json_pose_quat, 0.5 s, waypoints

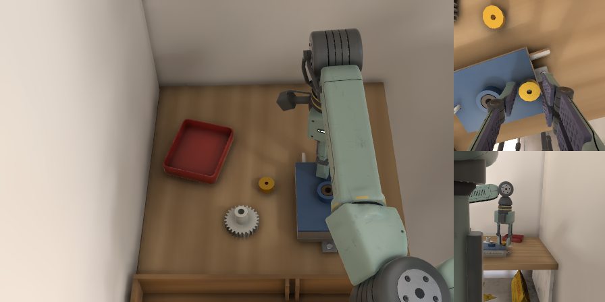R 600 -208 60, 0 0 -100, -31 -95 0, 34. Camera 691 514 992, 7 -62 -78, -100 -3 -6
{"arm": {"position": [0.600, -0.208, 0.060], "rotation": [0.001, -0.987, 0.159, 0.001], "gripper": 0.034}}

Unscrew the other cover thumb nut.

{"arm": {"rotation": [0.001, -0.719, 0.695, 0.000]}}
